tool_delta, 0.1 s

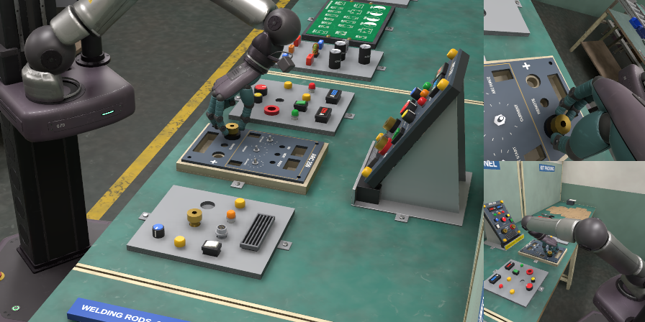R -17 819 1521, 0 100 0, -95 0 -31, 23, tips 14 27 124, 24 65 126, 5 65 125, -10 43 56, -22 42 51. Base. Camera 870, 0 51 86, 100 0 0

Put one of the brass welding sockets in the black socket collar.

R500500500500500445510t501494500i500507500m500506500r500498503l501500500
